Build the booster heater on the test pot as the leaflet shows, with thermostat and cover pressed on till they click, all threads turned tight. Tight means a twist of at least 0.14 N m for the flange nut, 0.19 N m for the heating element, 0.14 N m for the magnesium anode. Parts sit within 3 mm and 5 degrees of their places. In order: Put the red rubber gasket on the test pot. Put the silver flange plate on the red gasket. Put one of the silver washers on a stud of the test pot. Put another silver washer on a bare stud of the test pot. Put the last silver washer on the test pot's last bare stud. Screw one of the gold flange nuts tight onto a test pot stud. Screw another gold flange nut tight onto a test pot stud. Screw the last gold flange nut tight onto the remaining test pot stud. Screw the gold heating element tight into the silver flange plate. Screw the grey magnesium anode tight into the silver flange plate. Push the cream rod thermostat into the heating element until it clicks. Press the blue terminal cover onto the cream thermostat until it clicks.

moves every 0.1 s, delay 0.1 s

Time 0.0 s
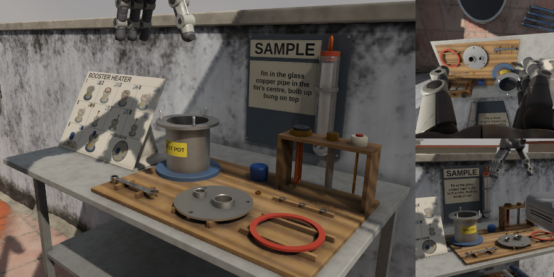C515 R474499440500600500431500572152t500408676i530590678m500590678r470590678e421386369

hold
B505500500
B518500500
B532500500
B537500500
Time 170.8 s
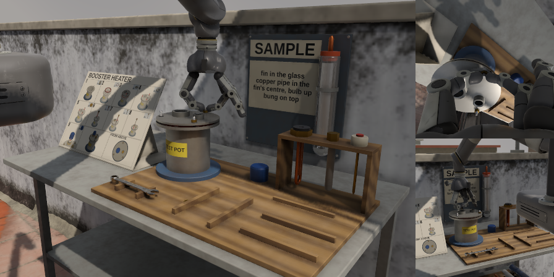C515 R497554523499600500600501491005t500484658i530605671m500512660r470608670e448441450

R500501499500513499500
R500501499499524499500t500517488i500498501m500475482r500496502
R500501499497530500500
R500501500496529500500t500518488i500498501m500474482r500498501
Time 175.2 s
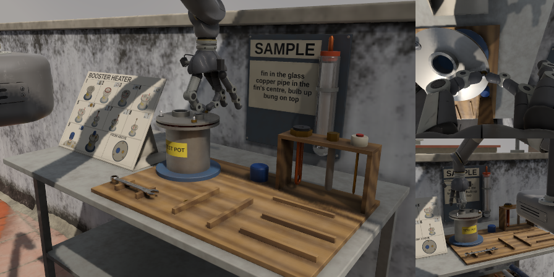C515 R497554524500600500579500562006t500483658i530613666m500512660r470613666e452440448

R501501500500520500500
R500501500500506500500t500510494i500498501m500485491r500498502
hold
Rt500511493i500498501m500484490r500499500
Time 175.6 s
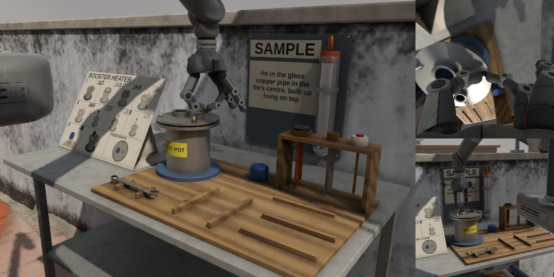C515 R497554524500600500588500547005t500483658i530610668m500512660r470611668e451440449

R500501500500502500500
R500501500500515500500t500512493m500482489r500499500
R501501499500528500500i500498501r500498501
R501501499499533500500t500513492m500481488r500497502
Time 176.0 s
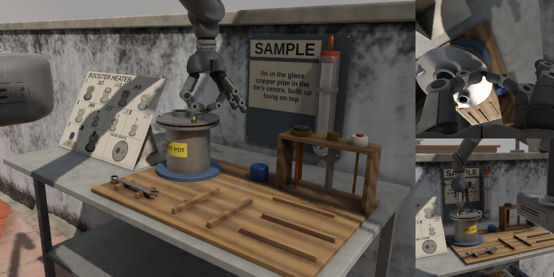C515 R498554523500600500596500527006t500483659i530609669m500512661r470610668e449440449

R500501500499532500500i500498501m500480487
R500501500500520500500t500514491m500479486r500498502
Ri500498501m500478485r500498501
Rt500515490m500477485r500498501
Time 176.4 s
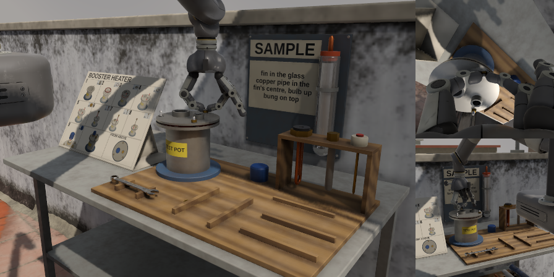C515 R498554523500600500600500497007t500483659i530607670m500513661r470607670e447441450

hold
R500501499500503500500t500516490i500498501m500476484r500499501
R500501499500515500500
R500501499499527500500t500517489i500498502m500475483r500498501
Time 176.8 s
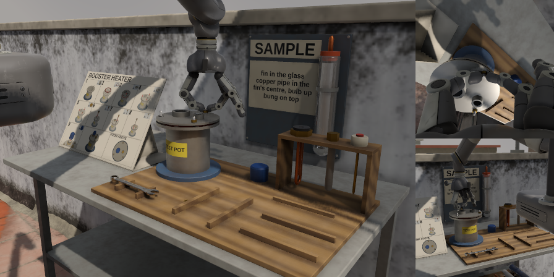C515 R498554523500600500599500487006t500483659i530605671m500513661r470605671e447441451

R500501500498533499500t500517488i500498502m500474482r500498501
R500501500496532499500
R500501500497520500500t500518488i500498501m500473481r500498501
hold
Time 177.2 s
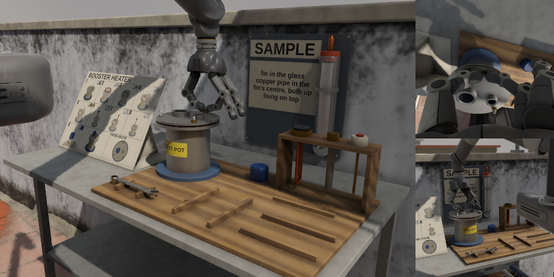C515 R497554523499600496585498448005t500483658i530603672m500512660r470603672e444445453

Ri500498501m500473480r500498501
Rt500519487i500498501m500472479r500498501
R500501500500500499500
R500501500499503499500
R500501500497506500500t500520486i500498501m500470478r500498501
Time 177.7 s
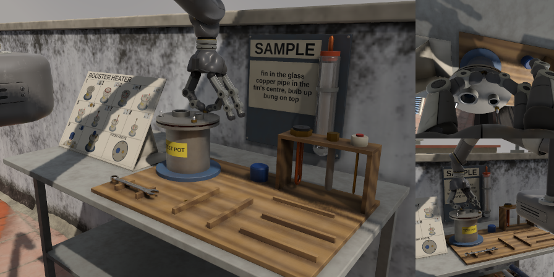C515 R497554523500600496584498446005t500484658i530601673m500512661r470601673e443445454

R500501500494510500500
R500501500492514499500i500497501m500469476r500497501
R500501500494515498500
R500501500497516498500t500521485i500498501m500467474r500498501
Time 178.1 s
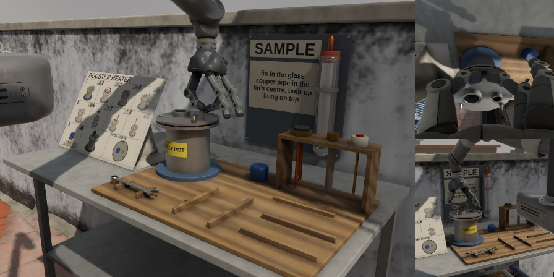C515 R497554523500599487574492434005t500484658i530598675m500513661r470598674e444453456

R500501500498516498500
R500502499498515498500t500522484i500498501m500466472r500498501
R500502499499512498500
R500502499499508499500
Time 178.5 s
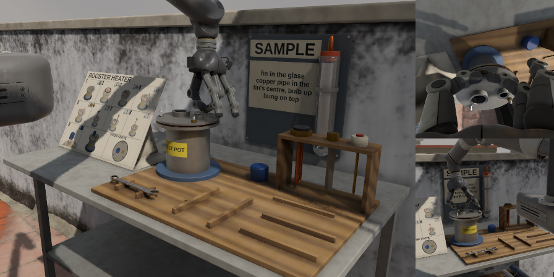C515 R497554523500599485558488420006t500484658i530596675m500513662r470597675e443455457

R500502499499506500500
R500502499499506499500
R500502499499506499500
R500502499499506499500i500499501m500465470r500498501
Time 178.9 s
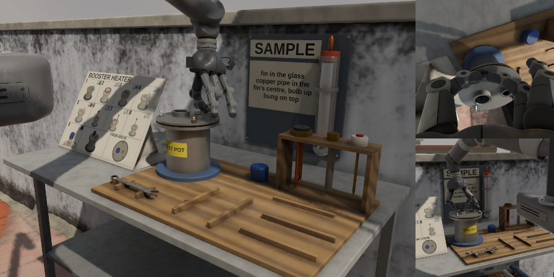C515 R497554523499599484551487415006t500483658i530596676m500513662r470596675e443456457

hold
hold
R500500500500500500500
hold
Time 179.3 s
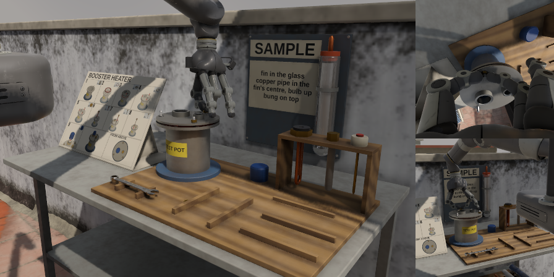C515 R497554523499599484548486413006t500483658i530595676m500513662r470595676e443457457

hold
hold
R500501499500500500500t500519487m500469475
R500502499500496501500t500508495m500485491
R500502499502480503500t500499500m500500501
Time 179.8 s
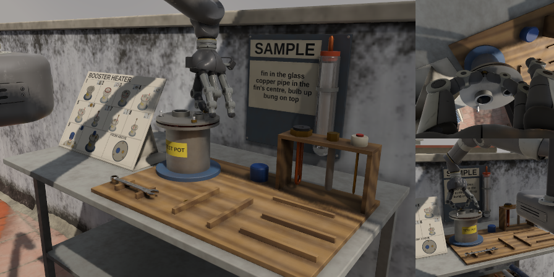C515 R497554523499599484549486414006t500483659i530595676m500513662r470594676e443456457

R501502499505463504500t500498500m500502500
R501502498510455504500t500497500m500504500
R500501498512454503500t500496500m500505500
R500499499509454502500t500496500
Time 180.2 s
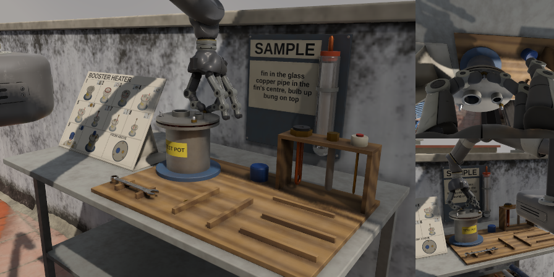C515 R498555523500600494588497453011t500481658i530595676m500515662r470594676e445444453

R500498501503454501500t500497500
R500499502501454500500t500501500i500513493m500501499r500514493
R500500501500457500500i500517491m500500499r500517491
R500499499500474500500i500517490m500499499r500517490
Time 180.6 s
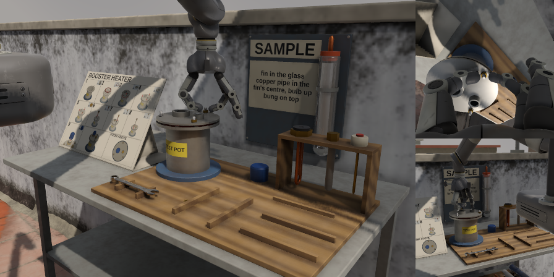C515 R497554524500600500598500522015t500479658i530602673m500518661r470602673e450441449

R501499500500492500500t500502500i500514490m500499499r500516489
Ri500511491r500513490
Ri500510492r500509492
Rt500504500i500507494m500495500r500505495
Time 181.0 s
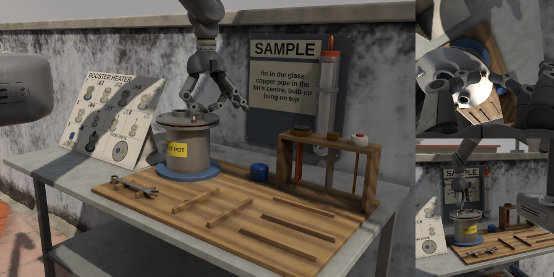C515 R498554524500600500593500536013t500481658i530619661m500517660r470621660e450441449

R500500499t500505500
Rt500501500m500495500r500502499
R501500499500500501500t500499500m500494500
R501500499500501501500t500503498i500502498m500495497r500499502
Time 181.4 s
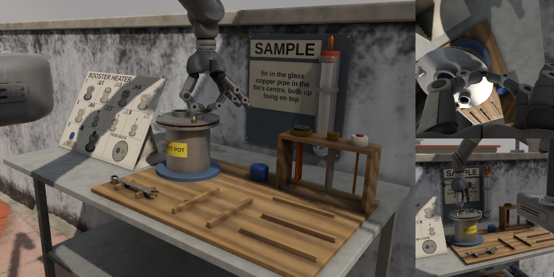C515 R497554523500600500593500536007t500483659i530622660m500513661r470626656e451440449

Ri500501499r500497503
Rt500505498i500500499m500496497r500497502
R500501500500502500500t500505498m500495498r500497503
R501501500500505500500i500501499m500493497r500497503
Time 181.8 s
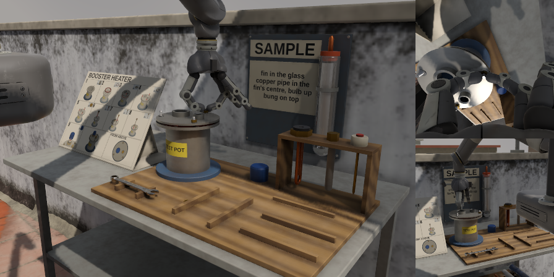C515 R498554523499600500594501535005t500483658i530619662m500512660r470622659e451441449

R501501500500506500500t500505497i500502498r500495504
R500501500500506500500t500506497m500492496r500498501
R500501500500504500500
Rt500507496i500503497m500490495r500504497
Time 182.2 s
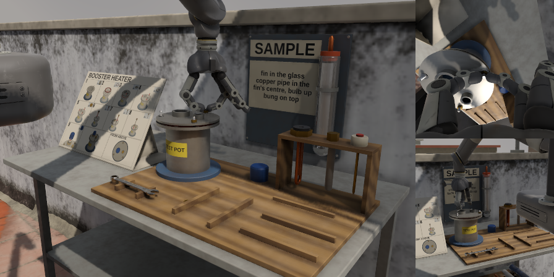C515 R498554523499600500596501527006t500483658i530615665m500512660r470615665e450441449

hold
Rt500508496i500504497m500489494r500504497
hold
Rt500509495i500504497m500487493r500499500
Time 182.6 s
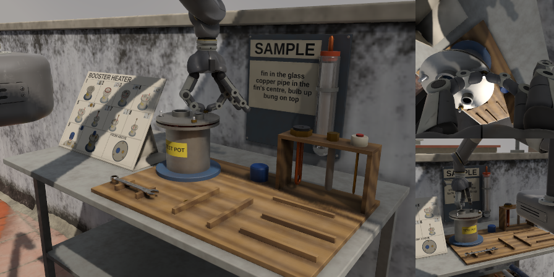C515 R498554523499600500596501527006t500483659i530615665m500512660r470618663e450441449

R500501500500501500500
Rt500510494m500486492r500499501
Ri500499500m500485491r500495504
hold
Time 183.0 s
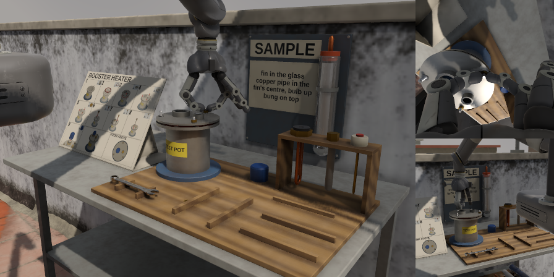C515 R498554523499600500597501526006t500483658i530618663m500512660r470618663e450441449

Rt500511493i500499501m500484490r500498501
R501501500500501500500t500512493i500494504m500483490r500499500
Ri500494504m500482490r500499501
Ri500497502m500482489r500496503
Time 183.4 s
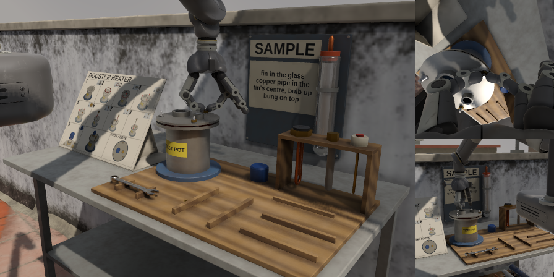C515 R498554523499600500597501526006t500483659i530613666m500512660r470613666e450441449

Rt500513492i500497502m500481488
R500501500i500496502m500480488r500499500
R500501500500501500500t500514491m500480487r500499500
Ri500498501m500479487r500499501
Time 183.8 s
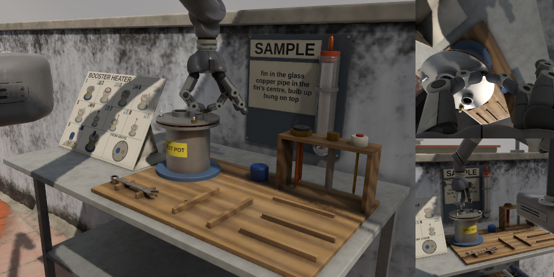C515 R498554523499600500597501525006t500483659i530608669m500512660r470609669e450441449

Rt500515491i500499501m500478486r500497502
hold
R500501500500501500500t500516490i500498501m500477485r500499501
Ri500498501r500498501
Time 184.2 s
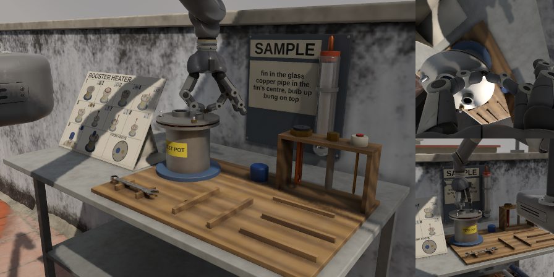C515 R498554523499600500597501525006t500483659i530606671m500513660r470608670e450441449

Ri500498501m500476484r500499500
hold
R501501500500501500500t500517489i500498501m500474483r500498501
hold
Rt500518488i500498501m500473481r500497502
hold
R500501500500501500500t500519487i500498501m500472480r500498501
hold
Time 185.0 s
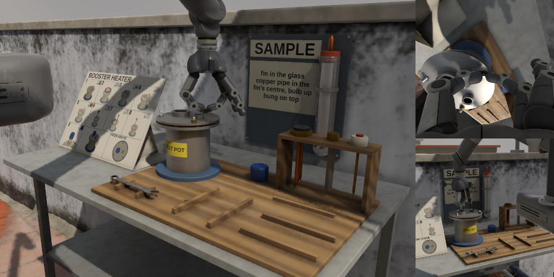C515 R498554523499600500597501524005t500483659i530602672m500512661r470602673e450441449

Rt500520487i500497502m500471479r500498501
hold
R500501500500501500500t500521486m500470478r500498501
Rt500521485i500498501m500469477r500497501
R501501500500502500500
R501501500500507499500i500498501m500468475r500498501
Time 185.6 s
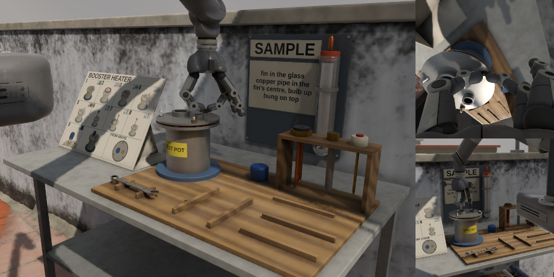C515 R498554523499600500597501523005t500484659i530599674m500512661r470599674e450441449

R501501500500511499500t500522484i500498501r500499501
R501501500500513500500
R501501500500513500500t500523483i500498501m500466473r500498501
R501502500500513500500
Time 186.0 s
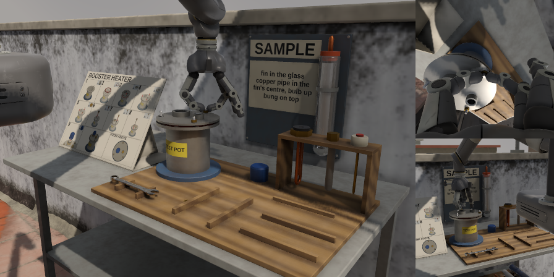C515 R498554523499600500600501509006t500483659i530598675m500513661r470598675e449441450

R501502500500514500500
R500502500500514500500i500498501r500498501
R500502500500513500500
R501502501499508500500
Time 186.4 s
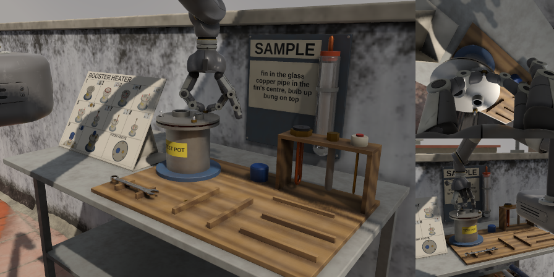C515 R498554523499600500599501490006t500483659i530596676m500513661r470596676e447441450

R501502501
hold
hold
R500500500500500500500
hold
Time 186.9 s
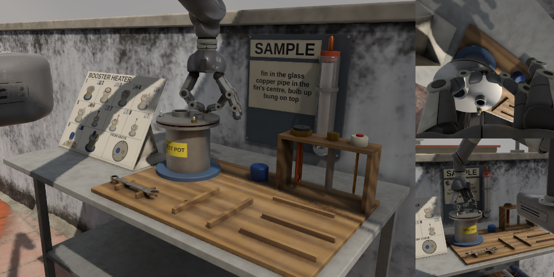C515 R497554523499600500599501486006t500483659i530595676m500513661r470595676e447441450

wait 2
Rt500515490m500477485
Rt500503498m500495498
Rt500499500m500501500
Rt500497500m500503500
Rt500496500m500504500
Rt500494500i500505497m500507500r500505497
R501500500t500495499i500517491m500506499r500517491
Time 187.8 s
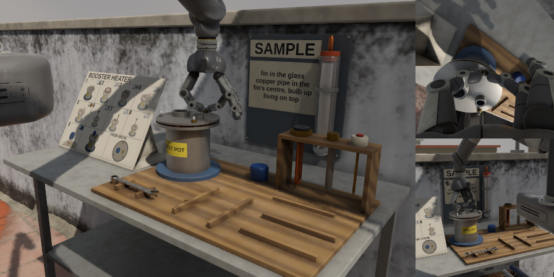C515 R497554523499600500599501485012t500480660i530596676m500516661r470595676e447441451

Rt500497499i500517490r500517491
Rt500499499i500516489r500516490
Rt500500499i500513490r500512491
Ri500511491r500510492
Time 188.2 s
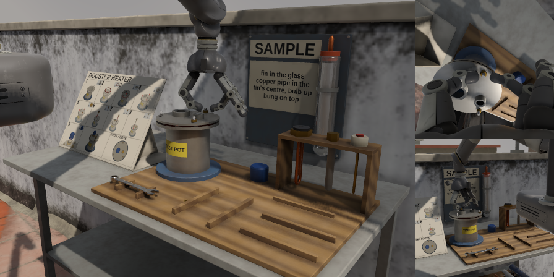C515 R498554523499600500599501485020t500477658i530615665m500521660r470614666e447441451

Ri500507494r500508493
R500495500
R500482499500501499500
R498474490i500501499
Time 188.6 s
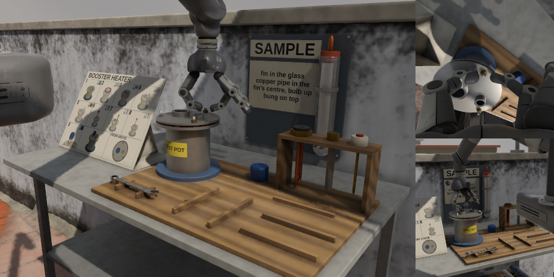C515 R498552523499600499599501485020t500477658i530624657m500521660r470623658e446439450

R494478470500499500500r500501499
R492487452500496499500
R490494444498489497500
R489501442496482496500
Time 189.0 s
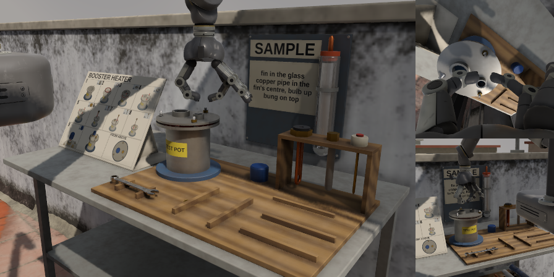C515 R495544508501600500599499489020t500477658i530624657m500521660r470624657e441421440

R489508442495478495500
R489513443494476494500
R489518445493475494500
R489524448492475495500
